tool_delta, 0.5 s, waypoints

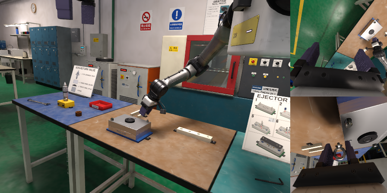R 16 333 961, -39 89 25, -60 -3 -80, 35. L -194 -83 536, -3 100 5, 24 -4 97, 94. Base. Camera 439, 1 24 97, 100 -6 0

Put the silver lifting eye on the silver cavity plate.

R486532514482476468466 L500500500 B499501500
